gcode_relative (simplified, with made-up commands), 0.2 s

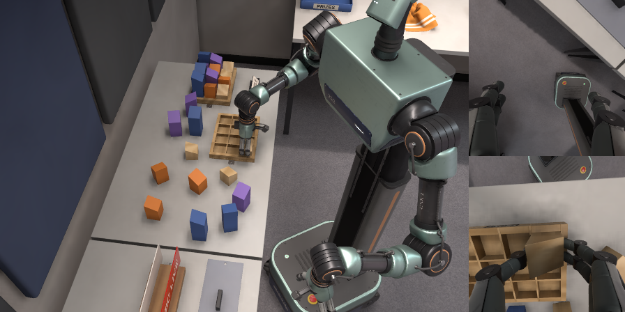R 272 -333 52, 0 0 -100, 55 83 -1, 42, tips 0 -29 145, 12 30 146, -12 30 146. L 403 341 167, 0 0 -100, 0 -100 0, 126, tips 0 75 145, 12 -74 147, -12 -74 147. Base. Camera 806 681 1365, -28 -58 -77, -90 43 0

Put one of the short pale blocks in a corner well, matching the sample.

T1 G91 G1 X0.2 Y0.6 Z-3.3 A0.0 B0.0 C0.0 S26.9
